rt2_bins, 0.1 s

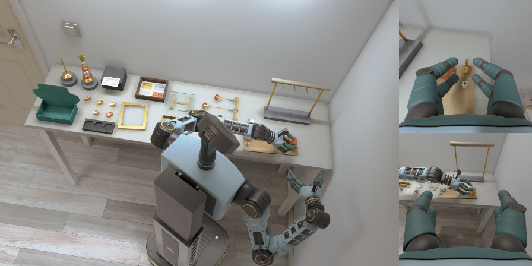R 332 -331 272, 76 56 -34, 59 -81 0, 112, tips 19 -66 131, 19 66 131, -19 66 131, -19 -66 131. L 571 -188 75, 56 -67 -49, -77 -64 0, 25, tips 19 21 131, 19 -21 131, -19 -21 131, -19 21 131. Base. Camera -501 -309 1608, 45 29 -85, 62 -78 6

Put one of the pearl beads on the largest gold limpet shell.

0 128 128 128 128 128 128 0 128 128 128 128 128 128 128 128 128 128 128 128 128 128 128 128 128 128 196 128 128 128 128 128 128 128 128 128 128 128 128 128 128 128
